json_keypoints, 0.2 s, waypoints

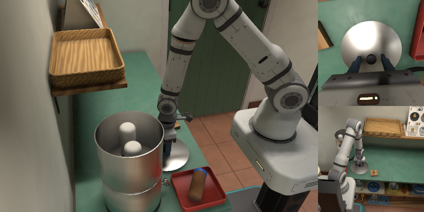R 421 -136 37, 1 0 -100, 0 100 0, 58. Camera 664 576 797, -23 -77 -59, -96 27 2
{"arm": {"points": [420.4, -136.0, 156.8, 421.1, -175.2, 36.8, 421.1, -96.7, 36.8]}}

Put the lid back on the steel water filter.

{"arm": {"points": [420.4, -136.0, 156.6, 421.0, -155.2, 36.6, 421.0, -116.7, 36.6]}}
